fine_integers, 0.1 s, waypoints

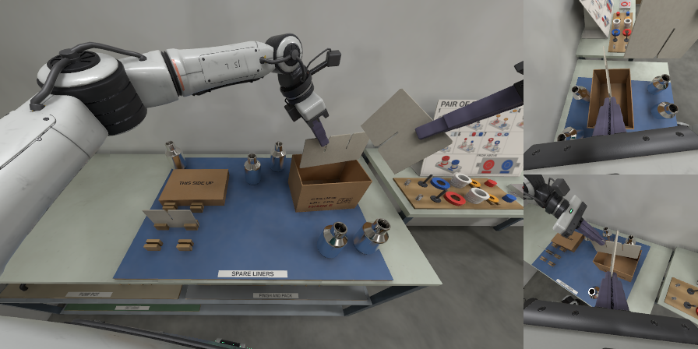R 489 -256 1155, 38 44 -81, 49 -84 -23, 2. L 603 -99 1043, 20 -52 -83, -93 -37 0, 2. Base. Head 9 45. Camera 150 11 1333, 70 11 -71, 15 -99 0
48934,-25566,115480,-26175,-6099,-7020,172,60293,-9864,104266,22571,-15349,6799,171,0,0,0,1535,7870

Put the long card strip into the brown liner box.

48929,-25488,115512,-26171,-6099,-7021,23,60505,-10359,103790,22522,-15357,6876,2,3,5,1,1439,7824
